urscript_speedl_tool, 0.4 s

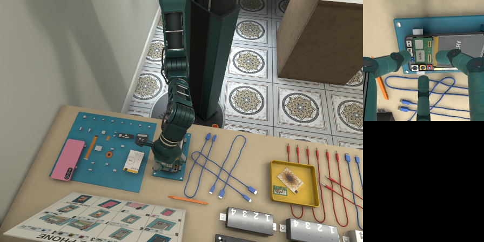R -58 794 273, 0 100 0, 67 0 74, 41, tips 0 -29 153, 25 14 152, -25 14 152. Base. Camera 860, -1 88 48, 100 1 0

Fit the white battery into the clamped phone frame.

speedl(in_tool([0.087, -0.065, -0.002, 0.00, 0.00, 0.00]), a=5)
rq_move(124)
set_thumb([0.000, -0.033, 0.000])
set_index([0.027, 0.016, 0.000])
set_middle([-0.027, 0.016, 0.000])
set_base([0.000, 0.000, 0.000])
